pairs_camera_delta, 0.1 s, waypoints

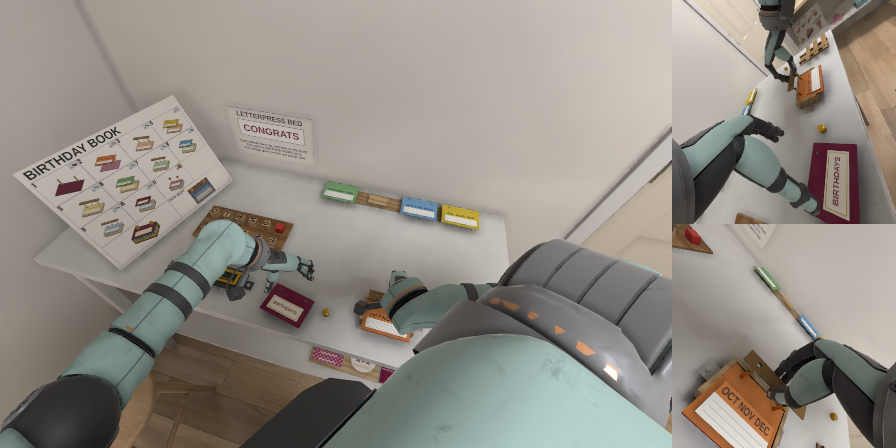R 127 167 675, -1 63 77, 25 -75 62, 14, tips 13 27 105, 18 54 105, 4 54 106. L -104 129 668, -1 65 76, -94 26 -23, 81, tips 13 10 103, 18 -89 104, 3 -90 105. Base. Head -40 49. Camera 1499, 1 -65 -76

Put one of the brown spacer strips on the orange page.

R: position x=-1 y=+3 z=+1 rotation rx=+0.0 ry=-0.2 rz=+0.1 grip=-13 thumb thumb_x=+0 thumb_y=+7 thumb_z=-2 index index_x=+0 index_y=-4 index_z=-1 middle middle_x=+0 middle_y=-3 middle_z=-1 | L: position x=+1 y=+0 z=+0 | base forward=+0 left=+0 turn_left=+0.0 | head pan=+0.7 tilt=+0.1
